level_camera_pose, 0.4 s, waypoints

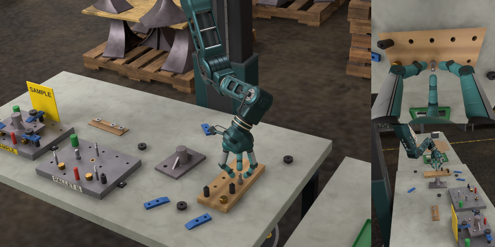R 85 1011 1359, 0 100 0, 92 0 39, 28, tips 0 -23 152, 19 11 152, -19 11 153. Base. Camera 1080, -4 52 85, 100 8 0
R521753590500600500592500539028t500500500i500500500m500500500 B500500500

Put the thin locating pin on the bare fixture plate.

R521758590500600500592500538019t500503500i498498500m503498500
